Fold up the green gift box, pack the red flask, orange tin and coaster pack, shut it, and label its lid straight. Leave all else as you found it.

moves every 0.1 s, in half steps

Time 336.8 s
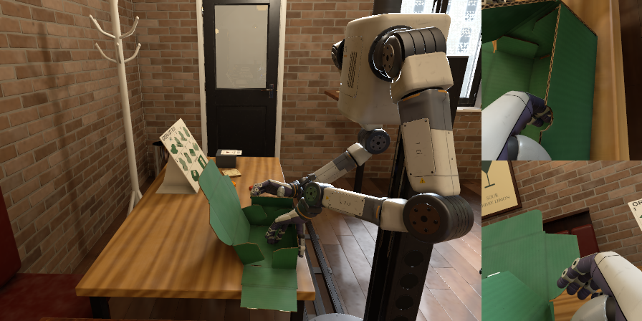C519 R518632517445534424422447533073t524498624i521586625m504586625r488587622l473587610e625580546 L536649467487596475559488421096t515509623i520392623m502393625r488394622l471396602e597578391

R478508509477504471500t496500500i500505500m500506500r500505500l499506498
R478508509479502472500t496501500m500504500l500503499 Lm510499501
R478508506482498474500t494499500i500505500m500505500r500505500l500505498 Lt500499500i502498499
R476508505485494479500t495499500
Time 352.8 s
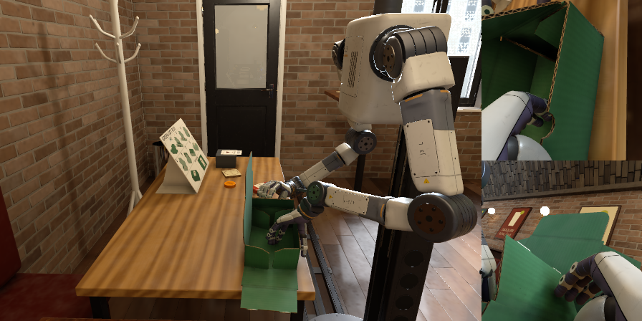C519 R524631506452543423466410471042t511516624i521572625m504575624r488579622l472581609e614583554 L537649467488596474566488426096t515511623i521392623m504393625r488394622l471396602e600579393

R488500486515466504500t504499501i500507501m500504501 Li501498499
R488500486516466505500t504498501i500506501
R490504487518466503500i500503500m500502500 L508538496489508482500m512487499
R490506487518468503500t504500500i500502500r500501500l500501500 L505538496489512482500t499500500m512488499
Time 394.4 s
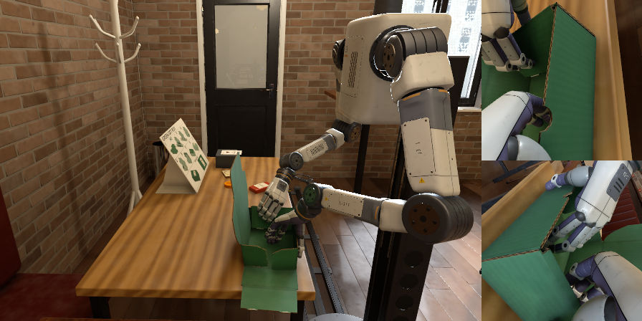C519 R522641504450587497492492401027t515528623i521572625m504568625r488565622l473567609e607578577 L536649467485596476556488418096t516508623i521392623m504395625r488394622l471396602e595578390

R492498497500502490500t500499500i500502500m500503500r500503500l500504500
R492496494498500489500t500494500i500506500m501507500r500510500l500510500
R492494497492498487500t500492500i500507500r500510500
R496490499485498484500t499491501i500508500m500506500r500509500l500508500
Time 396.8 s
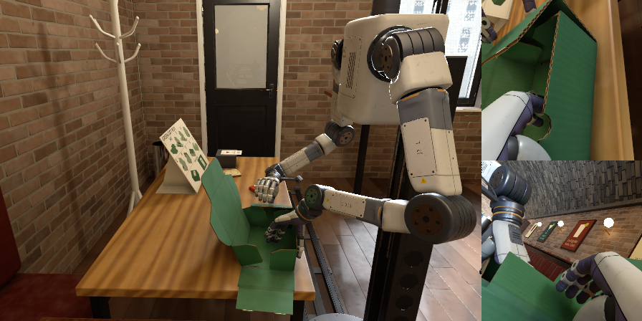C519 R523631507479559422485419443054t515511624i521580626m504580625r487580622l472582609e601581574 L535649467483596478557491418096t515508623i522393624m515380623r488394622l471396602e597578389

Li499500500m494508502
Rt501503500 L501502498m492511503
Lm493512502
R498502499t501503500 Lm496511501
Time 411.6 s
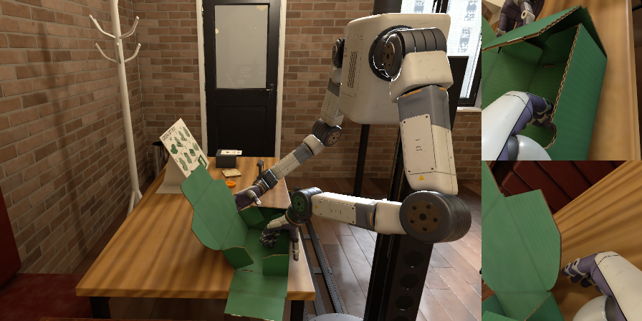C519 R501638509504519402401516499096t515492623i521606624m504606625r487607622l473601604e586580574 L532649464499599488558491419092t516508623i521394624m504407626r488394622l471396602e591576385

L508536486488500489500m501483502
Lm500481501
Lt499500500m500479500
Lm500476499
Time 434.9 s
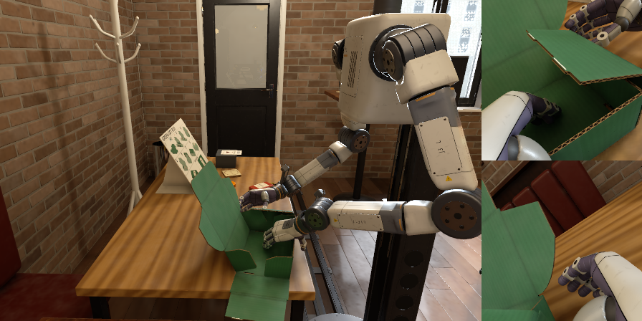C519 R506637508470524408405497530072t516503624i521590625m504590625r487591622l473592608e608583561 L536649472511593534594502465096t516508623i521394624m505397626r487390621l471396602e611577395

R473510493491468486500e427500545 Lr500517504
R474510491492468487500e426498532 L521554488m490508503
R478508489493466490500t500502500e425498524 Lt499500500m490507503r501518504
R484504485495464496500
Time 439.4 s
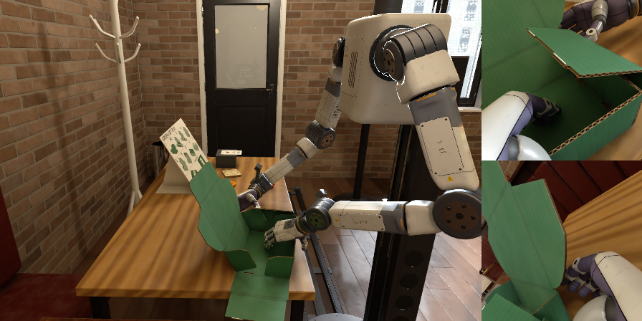C519 R503638503520517404402504481071t516503624i521590625m504590625r487591622l473592608e579582568 L536649472510594534593502464096t516508623i521394624m503394625r488392621l471396602e612577395

R523498492501500508500
R520500493501500508500t500500501 Lr495522504
R522500491501498508500 Lm493494500
R522498491501498508500 Lm493493500
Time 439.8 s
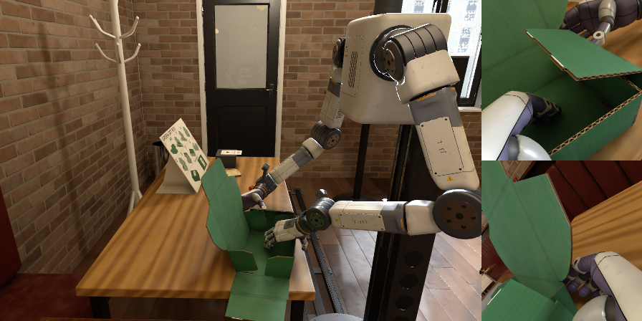C519 R509637502519520404402498480072t516503625i521591625m504590625r487591622l473592608e585582569 L536649472510594533593502464096t516508623i521394624m503394625r488392621l471396602e612577395

R524500491501500508500t500499500
R522500491502500507500t500502500i500497501m500499500r500494500l500495501
R516502489t500508500i500494501m500497500 Lr495523504
R508502489t500513500i500491501m500496500 Lt499500500
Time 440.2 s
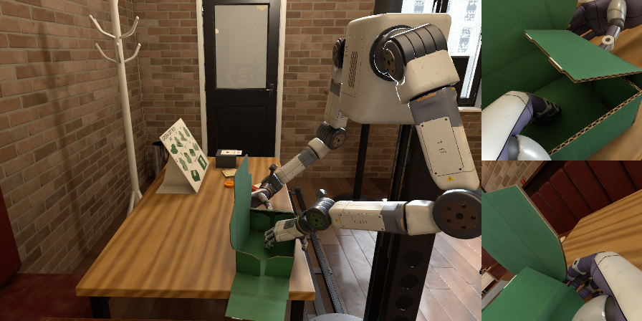C519 R514637501518522404402493480068t515506625i521590626m504589625r487586622l473588609e591582569 L537649472510594533593502464096t516508623i521394624m503394625r488392621l471396602e612577395

R501504486t500510500i500493500e502500501 Lm493492500
R497504480t501506500r500498500l500498500
R495502474t501503500i500495500 Lm494492500
R495502469t500501500i500497500m500499500 Lr495523504
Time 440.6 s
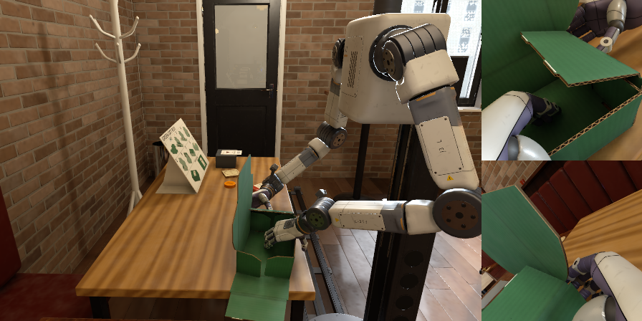C519 R514637500517522404402493481066t515507625i521589626m504588625r487584622l473585609e591582570 L536649472510594533593502464096t515508622i521394624m503395625r488392621l471396602e612577395

R495502469t500499500i500498500 Lt501500501m494491500
R496502472t500498500 Lr495524504
Ri501499500
R499504477t502500500m500501500
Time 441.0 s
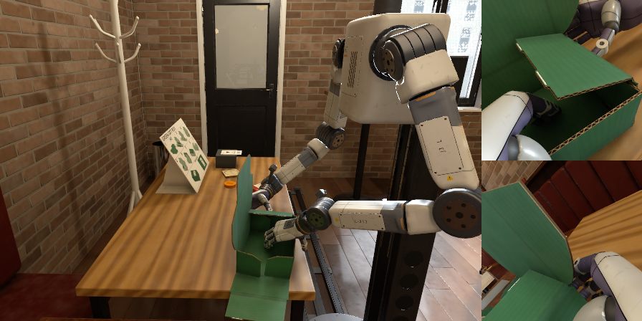C519 R513636498519522404402493479069t513504624i520589625m504588625r487584622l473585609e590583569 L536649472510594533593502464096t515509623i521394624m503395625r488392621l471396602e612577395

Rt502500500 Lm495490500
Rt502500500 Lr494524504
Rt502500500
hold
Ri500499500
Rt502500501 Lm495489499r494525504
R497506480
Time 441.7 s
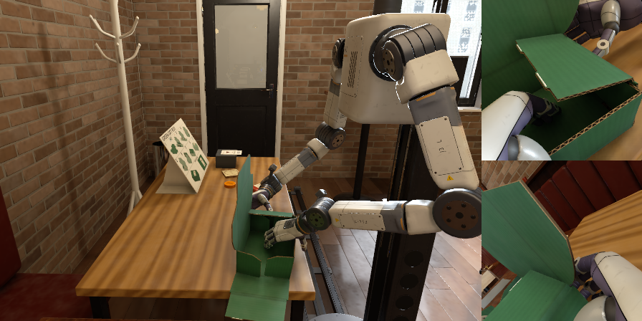C519 R513636497519522404403493479072t513502624i521590625m504589625r487584622l473585609e589583569 L536649472510594533593502464096t515508623i521394624m503395625r488393621l471396602e612577395

R493506482l500501500 Lt501500500m496489499
R493504482t502501500i500501500m500501500r500503500l500502500 Lm496489499
R491504481t502498500i500505500m500505500r500509500l500506499
R490504483t502497500i500507500m500507500r500512500l500511497
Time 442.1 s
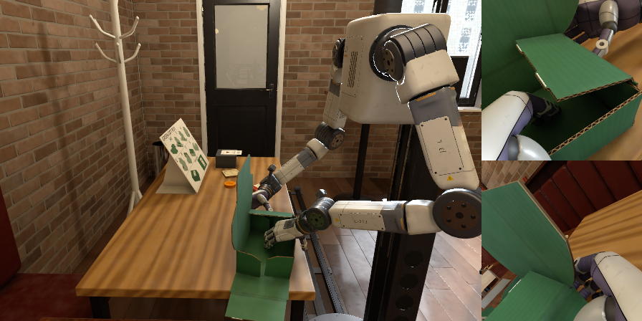C519 R513636497520522405403493478076t513499624i521591625m504590625r487587622l472588609e588583568 L536649472510594533593502464096t516508623i521394624m503394625r488392621l471396602e612577395

R487504483t502497501i500506500m500507500r500511500l500510497
Rt503497501i500504500m500505500 Lm496488499r494526504
R492504484l500502499
hold
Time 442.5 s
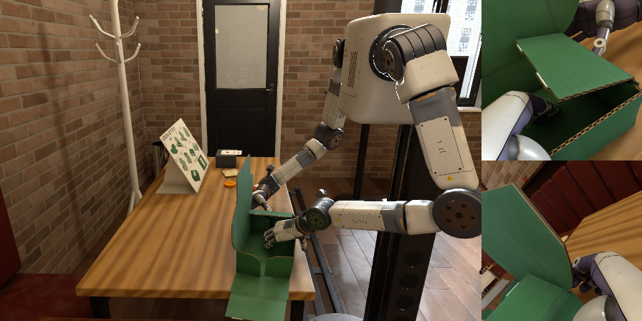C519 R511636497520522405403493478089t513493624i521598625m504597625r487598622l472598606e587583568 L536649471510594533593502465096t516508623i521394624m501384625r490393621l471396602e612577395

Rt504502501 Lt499500500m500502500r492525504
Rt504504501 Lm502509501
Lm503510501r491525504
Rt504504501 Lm503509501
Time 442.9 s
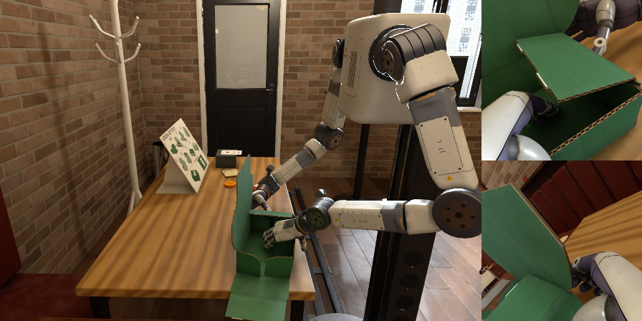C519 R511636497520523405403493478089t514493624i521598625m504598625r487598622l473596607e587583568 L536649471510594532594502465096t516509623i521394624m502388625r490394621l471396602e612577396

Rt504505501 Lm502508501r490524504
Lm502507501
Rt505505501 Lt499499500
Rt505506501 Lr489524505
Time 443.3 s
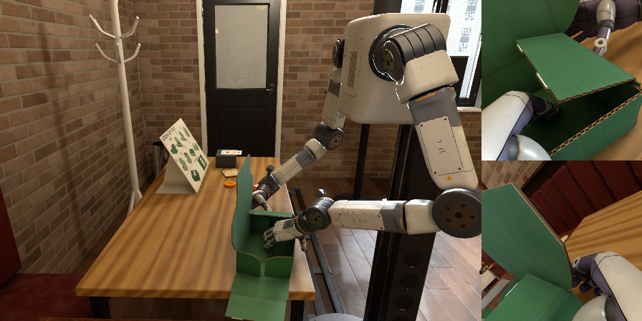C519 R511636497520523405403493478089t514494624i521598625m504598625r487598622l473596607e587583568 L536649471510594532594502465096t515508623i521394624m505394625r490394621l471396602e612577396

Lm499504500
Lt500499500m499503500
Rt505506502 Lr489524505
Rt505506502 Lr488525505
Rt505507502 Lm499500501
hold
Lm499499500
Lt501500500m499498500
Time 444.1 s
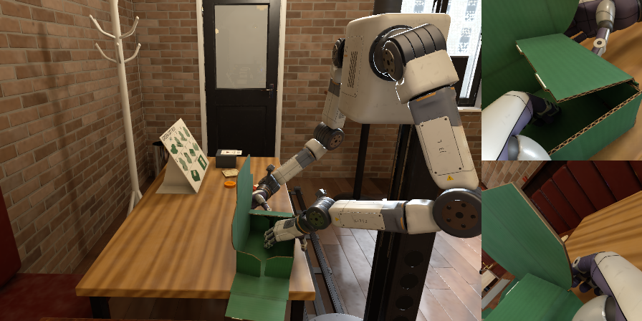C519 R511636497520523405403493478088t514495624i521598625m504598625r487598622l473596606e587583568 L536649472510594532594502465096t515508623i521394624m504396625r489393622l471396602e612577396

Rt506507502 Lr488524504
Lm499497500
Rt506508501
Lm499496500
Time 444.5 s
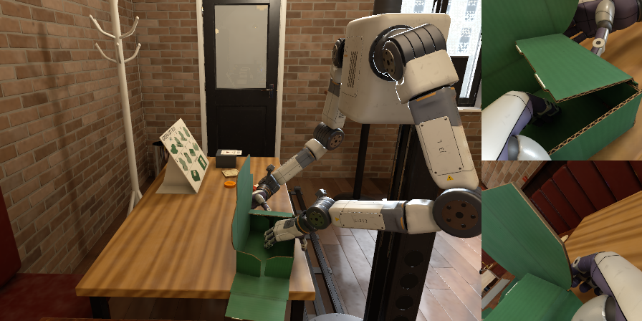C519 R511637497520523405403493478087t515495624i521598625m504598625r487598622l473596606e587583568 L536649472510594532594503465096t516508623i521394624m504395625r488393622l471396602e612577396

hold
Lr488525503
hold
Lm500499500r487525503
Rt505508502
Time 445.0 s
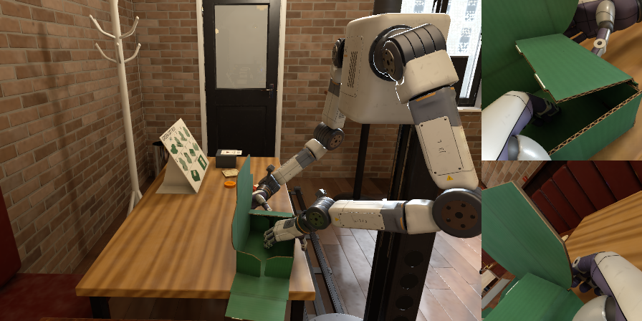C519 R512637497520523405403493478087t515495624i521598625m504598625r487598622l473597606e587583568 L536649472510594532593502464096t516508623i521394624m503393625r488393621l471396602e612577396

hold
Lr487524504
hold
R497502488498514499500 Lm501499500
R500504493499528494500
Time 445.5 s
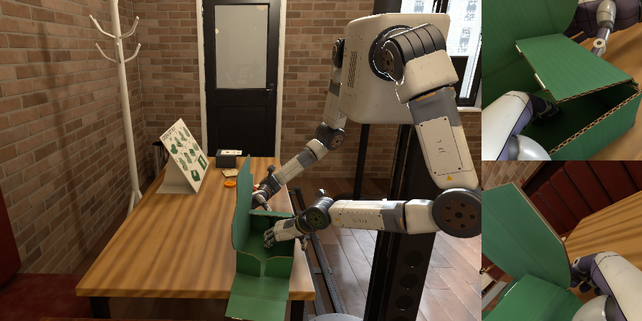C519 R511637497515522404402493483087t515495624i521598625m504598625r487598622l473597606e588583568 L536649472510594532593502464096t516508623i521394624m504393625r488393621l471396602e612577396

R502504497500538493500t505509502 Lr487524505
R504504498500542493500
R502504497500542493500 Lm500501500
R504504495500542493500t506508501
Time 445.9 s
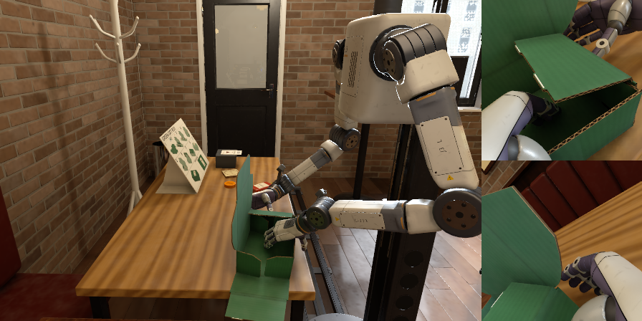C519 R512637501491524403400498509086t514496625i521598625m504598625r487598622l473597606e602583565 L536649472510594532594502465096t516508623i521394624m504393625r488393621l471396602e612577396

R502504494500542493500t506507501e570500445 Lt499503500
R500506493500542493500t506506501i500498500m500499500r500499500l499500500 Lt499504500
R500504490499538494500t502503501r500498500
R501502486501532498500t501510501i500494501m500497500r500495500l500498501
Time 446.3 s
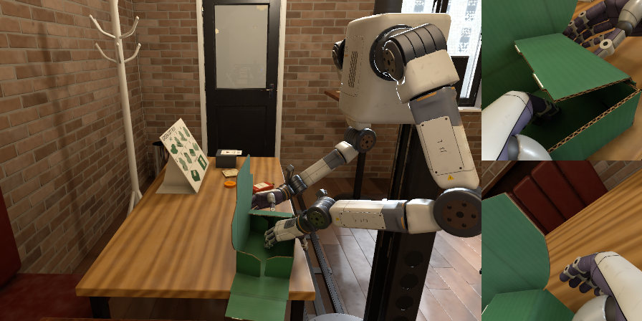C519 R514637504470525408405501532085t513496625i521596625m504597625r487597622l472595607e615582557 L537649472510594532594502465096t515512623i521394624m504393625r488392621l471396602e612577396

R499502482502526501500t502519501i500490501m500495500 Lr488526505
R500504480502524501500t503531500i499485501m500492500r500496500l500498501
R499502482502524501500t502527500m500493500r500497500l500498501
R497500483502524501500t504530496i500488499m500491499r500495500l500496502 Lr489527504
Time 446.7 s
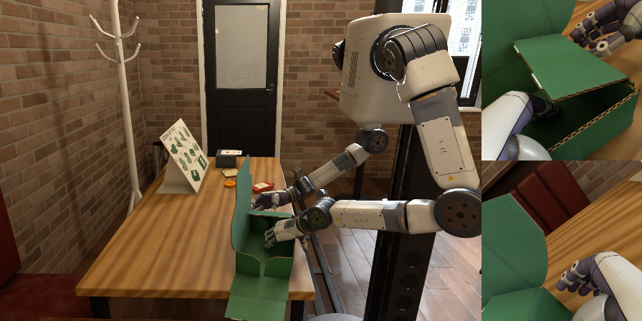C519 R516637504457526413410500544049t512521625i520581626m504589625r487591622l472593608e622581546 L536649471509594532594503465096t515512623i521394624m504393625r487391621l471396602e612577396

R497500488502522504500t504514496m500491499e521492431 Lr490528504
R500502493502520504500t503483500i501503499m500496500r500493500l500496501e518490441
R504502498506516505500t501471501i500509500m500501501r500496500l500497500
R504498495514510511500i500504500m500499501r500494500l500497500e512492464
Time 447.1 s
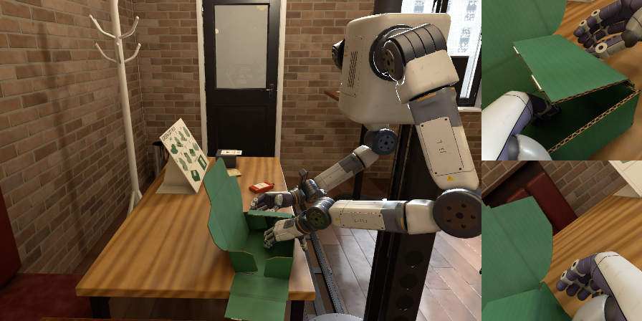C519 R517637504446527420416494555049t515519623i521582626m504584625r487585622l472587609e627579535 L536649472509594532593503464096t515512623i521394624m504393625r486393621l471396602e612577396

R503494490518504516500t501476500i500501500m500499500r500497500
R504494485520502517500t501482500r500499500l500498500e504496481
R502496484521502518500t501496501i500499500r500497500l500495500e504498485 Lr491527504
R501496481521502518500t501510500i500494500m500497500l500496500e501498486 Lt500499500
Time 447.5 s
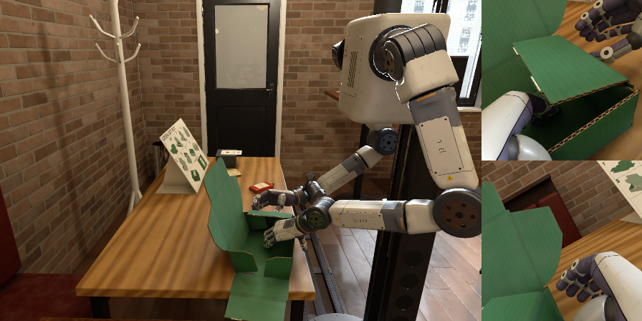C519 R519635504441531426419475554051t514515624i521581625m504582625r487581622l472583609e628578532 L536649472509594532593503465096t515512623i521394624m504393625r486393621l471396602e612577396

R500498483515502514500t502521497i500488499m500494499e501498486
Rt503527494i500484497m500491498 Lt500498500
Rt501490501i500504500m500500501 Lr492527505
Rt500478503m500503501
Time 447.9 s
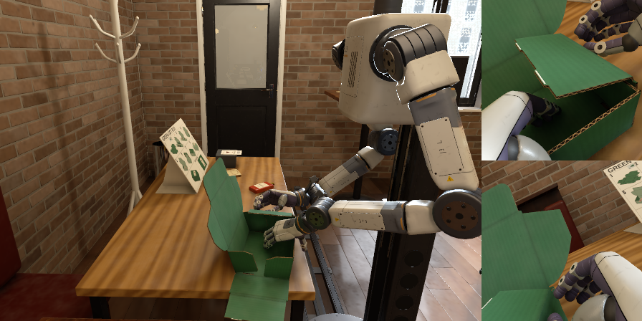C519 R519635502439532427421469553029t515531622i521573625m504577625r487580622l472582609e628578530 L536649472509594532593503464096t515510623i521394624m504393625r486393621l471396602e612578396

Rt499470504 Lt500499500
Rt501475502 Lt500498500
R496504489t502479501
R495504484t503480500 Lt500498501
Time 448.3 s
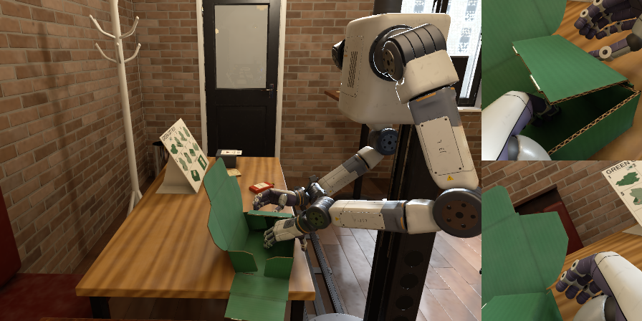C519 R519634503439532428421469553047t513517624i521579625m504579625r487580622l472582609e628578531 L536649472509594532593503465096t516508623i521394624m504393625r486393621l471396602e612577396

R495504479506498505500i500499500l500499500e496502502 Lr492527505
R498500479516496515500t504482500e492504507
R500498480523494522500t503496501m500499500r500499500e490506507 Lr493527505
R501498478525494526500t503506500i500496500m500498500e487508508 Lt500500499
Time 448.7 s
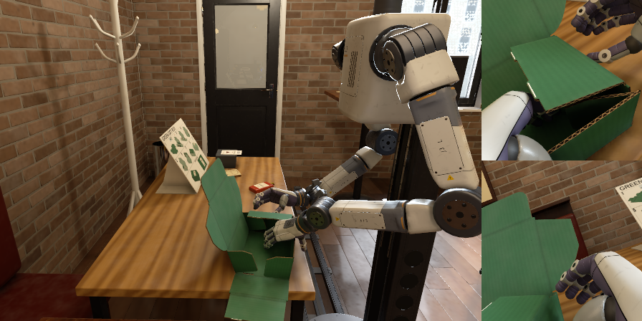C519 R519633502437533430424454546046t513518624i521579625m504579625r487579622l472581609e627578532 L536649472509594532594503465096t516508624i521394624m504393625r487392622l471396602e612577396

R499498477525494526500t503513498i500493499m500496499r500498500l500499500e487508510 Lt500500499
R497496480525496526500t502497501i500499500m500499500r500499500e485508514
R495494484525496526500t503494501r500499500l500499500e483508517
R495494486524494528500t504490502l500499500e480510520 Lr492528504
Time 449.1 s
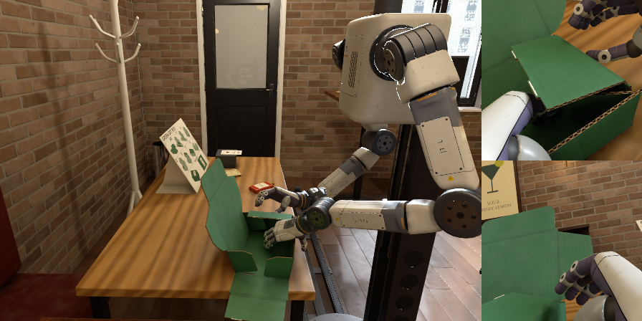C519 R521632500433533434434432533039t511523623i521576625m504577625r487578622l472580609e625580536 L536649471509594532594503465096t516508623i521394624m504393625r487392622l471396602e612577396

R496498485525490526500t505490501e480510517
R495500484525486523500t506489502e481510509 Lr492529504
R495500484525484521500t507488501e481508509
R496500482525482521500t507487502 Lr493528504
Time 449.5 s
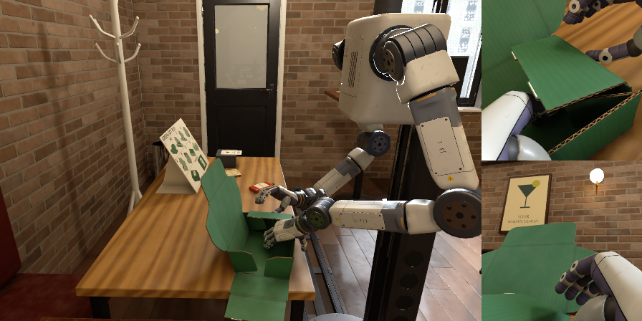C519 R521630499433534434445417513041t512520624i521577625m504577625r487578622l472580609e622581539 L536649471509594532594503465096t516508623i521394624m504393625r487393621l471396602e612578396

R496502482525480521500t508487501i500501500l500501500
R494502481525480521500t509487501
R495504479524480518500t509487501m500501500r500501500
R495504479523478517500t509489501
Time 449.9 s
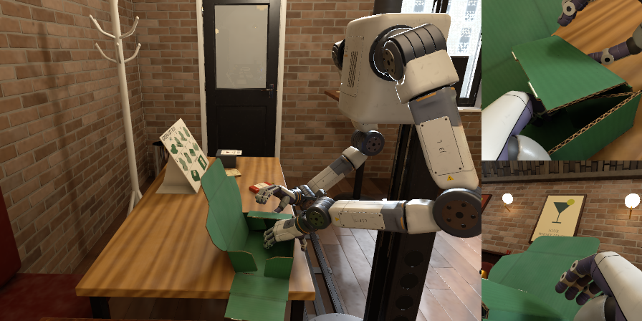C519 R522630497438537431458410490049t512513624i521578625m504578625r487578622l472580609e619583545 L536649471509594532594503465096t516508623i521394624m504393625r487393621l471396602e612577396

R493504480520474513500t510490501i500501500
R491504481520470507500t510493500
R491504481520466503500t509497500l500501500
R490506483519466501500t509500500e456502557
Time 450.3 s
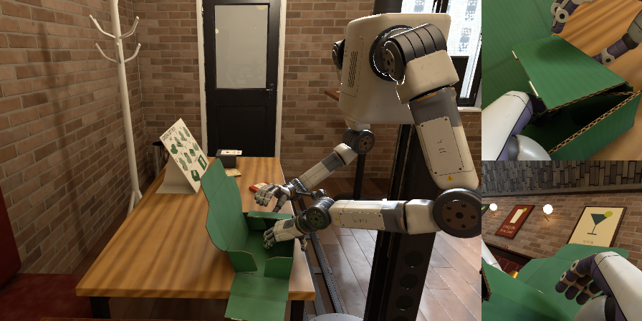C519 R522630495451545425468411468056t514507624i521578625m504578625r487579622l472581609e613583554 L536649471509594532594503465096t516508623i521394624m504393625r488393621l471396602e612578396

R490506483517466500500t503505500i500498500m500499500r500501500
R492506484517466500500t501515499i500493499m500497499
R490506483517466500500t501517499l500501500
R489504482516468502500t501518498
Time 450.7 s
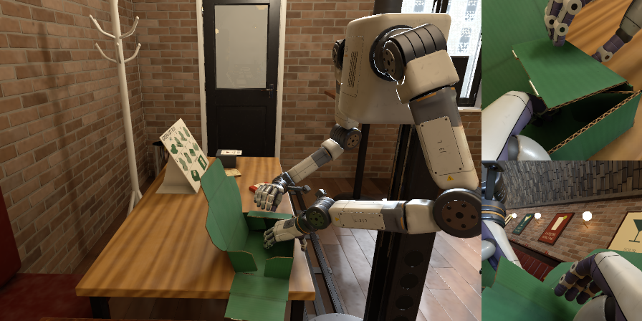C519 R522631494468555423478417449048t515511624i521572624m504575624r487579622l472582609e604583566 L536649471509594532594503465096t516508623i521394624m504393625r487393621l471396602e612578396

R489500484513474502500t500505500i500507501m500504501
Rm500504501 Lr493528505
R491500488t499505501
Rt499507500
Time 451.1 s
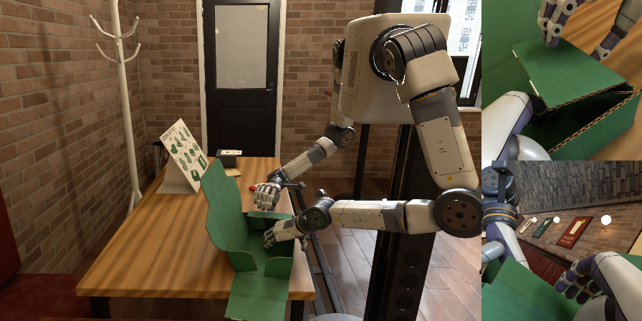C519 R522631493474559423483419444055t515509624i521579626m504579625r487579622l472582609e599582569 L536649471509594532594503465096t516508623i521394624m504393625r488393622l471396602e612577396

Rt499509500
hold
Rt500510500
Rt500511500
Rt499512500
Rt499513499
hold
Rt500514499 Lr492529504
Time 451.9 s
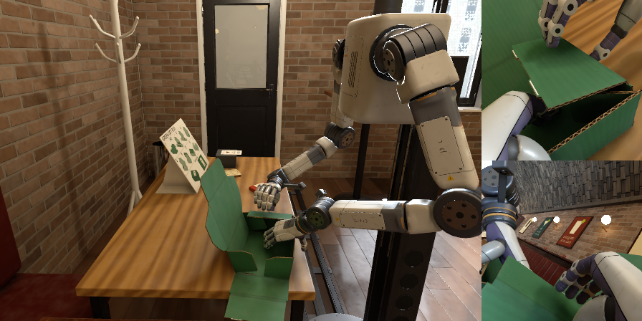C519 R522631493474559423483419444053t515511625i521579626m504579625r487579622l472582609e599582569 L536649471509594532594503465096t516508623i521394624m504393625r488393622l471396602e612577396

R490502490
Rt500514499
Rt500514499
Rt499515499
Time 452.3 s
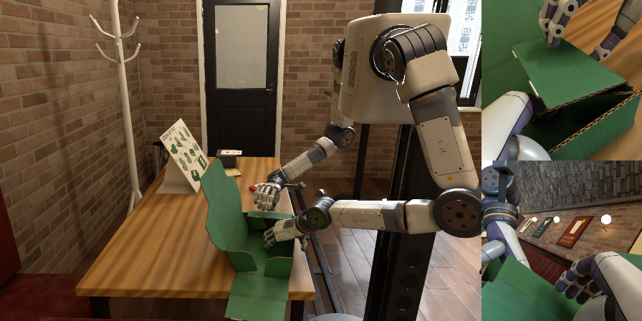C519 R522631493474559423483419444052t515512625i521579626m504579625r487579622l472582609e599582569 L536649471509594532594503465096t516508623i521394624m504393625r487393622l471396602e612577396

Rt499515498
Rt499516498
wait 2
Rt499516498
hold
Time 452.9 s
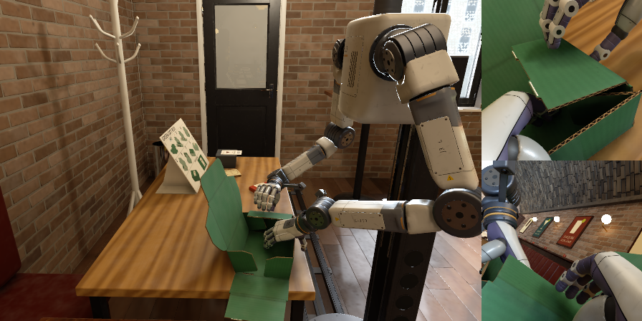C519 R522631493474559423483419443051t515513624i521579626m504579625r487579622l472582609e599582569 L536649471509594532594503465096t516508623i521394624m504393625r487393622l471396602e612577396

hold
Rt499517498
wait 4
R492498494488512499500m500501500r500501500
R493498502481524499500t500516498i500501500m500502500r500502500l500501500
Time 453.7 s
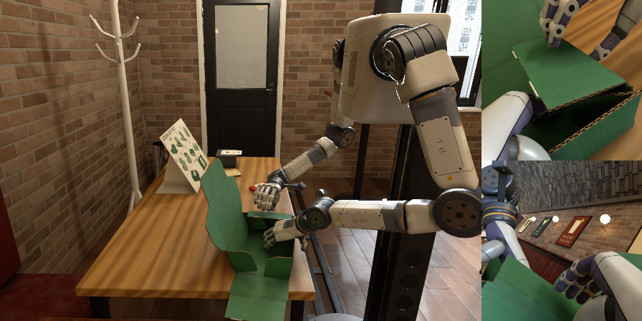C519 R522631494472557423481418446051t515514624i521579626m504579625r487580622l472582609e600582568 L536649471509594532594503465096t516508623i521394624m504393625r487393622l471396602e612577396

R497498508478532499500
R498498509480532497500t501512498i500502500l500502500e546504462 Lr492528504
R498500509478532496500t502508499r500501500e543502459
R499500512478532496500t503504500m500501500r500501500
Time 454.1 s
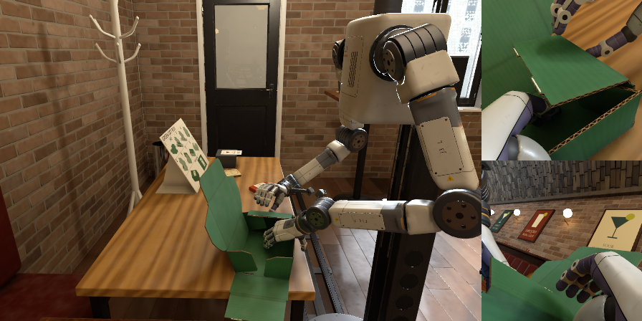C519 R522630496456547424470412463043t513522623i521581626m504581625r487581622l472584609e610583561 L536649471509594532594503465096t516508623i521394624m504393625r488393622l471396602e612578396

R498502513480534497500t503500500i500501500r500501500 L518552489498500469500
R498502513481532496500t503496501i500502500m500502500r500502500l501501500 L518552489503500470500
R498502513479528492500t502494501 L518552489504500468500
R495504514478524486500t501492501m500502500r500502500l500502500 L520552490504500468500t499500500r492527504
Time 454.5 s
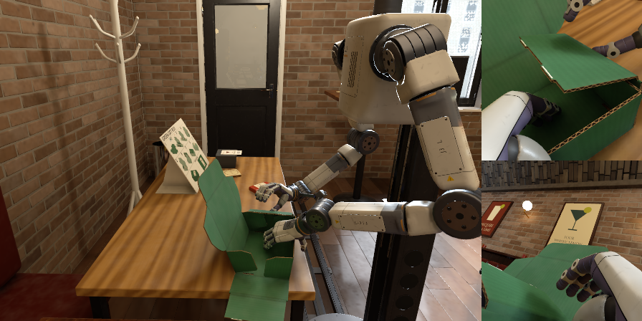C519 R522629500440538429461409485047t515520624i521583626m504583625r487583622l473585609e617583551 L536649471510593535594504465096t516508623i521394624m504393625r488394622l471396602e611577394

R490504513477520481500t501491500i500501500 L519552491504500468500
R487504510475518477500t501491500i500502500m500502500r500502500l500502500 L519552491504502468500
R488504509475516477500t501492500m500501500e516496482 L519552491501502468500
R490504510475516477500t501493500m500502500l500501500
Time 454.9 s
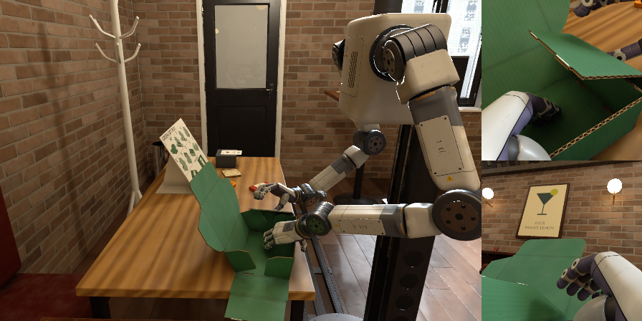C519 R521630503436535431447416506059t515510624i521585626m504584625r487585622l472587609e621582545 L536649471510591540593505465096t515508623i521394624m504393625r488394622l471396602e609576392

R490504510475516477500t501495500i500501500r500501500
R487504510477516478500t501495500i500502500m500502500r500502500l500501500e518492459 Lt501500500r491526504
R486506509475514477500e515494464
R483508510475512474500t501497500i500502500m500502500r500502500l501500500e510496480
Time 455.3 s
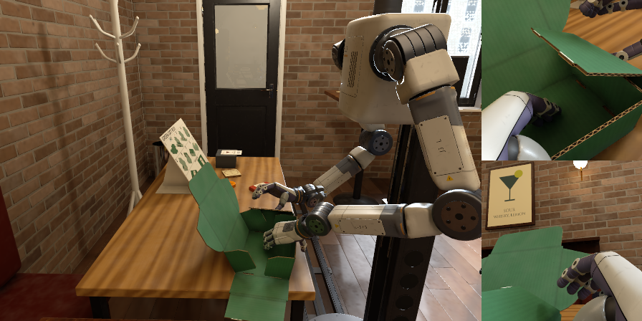C519 R519630505434533432436428527067t515504624i521586626m504586625r487587622l472589609e624580539 L536649471510591540594505465096t515508623i521394624m504393625r488394622l471396602e609576391

R481512509475508474500l501501500 Lt500501500
R478512509475506474500t501499500i500502500m500502500r500502500l500503499 Lt500500501
R478512509475506474500
R477512511476506472500t501499500i500503500m500503500r500503500l500502499e502500494 Lt500499500
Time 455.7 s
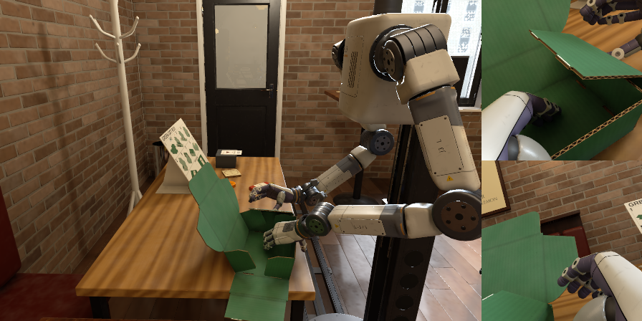C519 R516632507437532429426448542071t515502624i521588626m504588625r487589622l473589609e625580539 L536649471510591540594505465096t515509623i521394624m504393625r488394622l471396602e609576391

R478514509476506472500t501500500 Lr491526505
R477514508475504474500t501500500l499505498 Lr490525505
R474514505478494476500e485506526
R468514503479484477500t501500500i500501500m500501500r500502500e471510546
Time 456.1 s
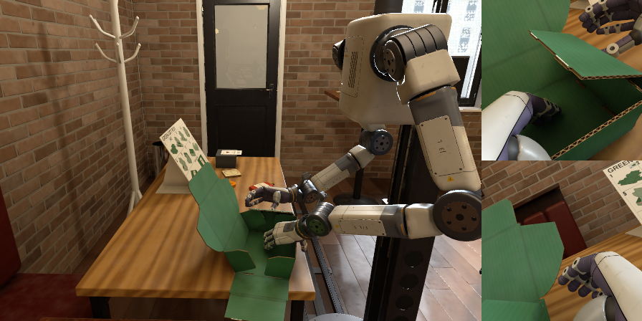C519 R513634509443530424418471550074t515501624i521590626m504590625r487591622l473589609e624581541 L536649471511591540593505465096t516508623i521394624m504393625r488392622l471396602e609576391

R464514501481478479500e458512563
R464516501481476479500i500502500m500502500l499505498e450510570 Lr490527504
R466516502483474480500e441508576
R467514501484472481500e436506572
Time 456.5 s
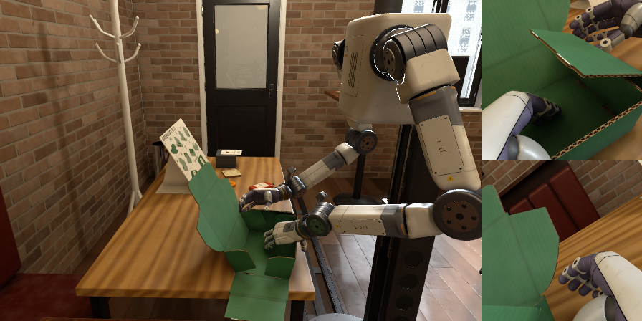C519 R508637508461526411408490537076t515501624i521592626m504592625r487593622l473591609e613583555 L536649471510591540594505465096t515508623i521394624m504393625r488393622l471396602e610576391

R470512497487470483500e434502563
R472510491489468484500e430500550
R473510490491468486500t500500501e427498541
R476510489492466487500e422496535
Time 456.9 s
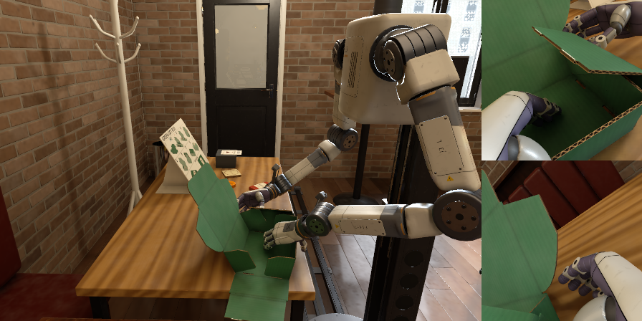C519 R504638507485521403401503516077t515500624i521592626m504592625r487593622l473591608e598583566 L536649471510591540593505465096t515508623i521394624m504393625r488393622l471396602e609576391

R480508487494464491500
R484506485495464496500t500502500
R486504485497464500500
R489502484499466502500
